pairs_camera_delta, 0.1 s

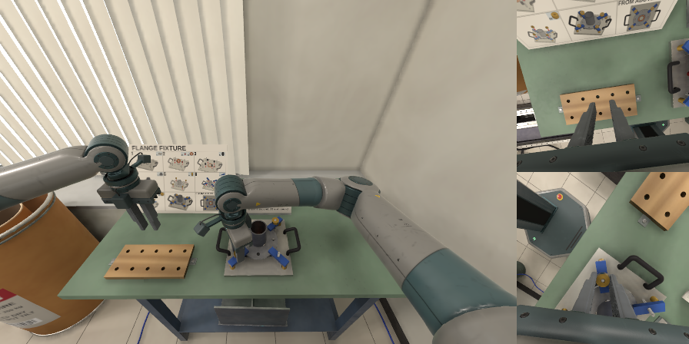R -65 261 553, 0 81 58, -47 -51 72, 26. L -341 167 541, 0 81 58, 100 0 0, 29. Base. Head 0 35. Camera 747, 0 -81 -58

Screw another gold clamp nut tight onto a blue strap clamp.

R: position x=+0 y=+0 z=+0 rotation rx=+0.0 ry=-18.7 rz=-13.4 grip=+15 | L: position x=+0 y=+0 z=+0 | base forward=+0 left=+0 turn_left=+0.0
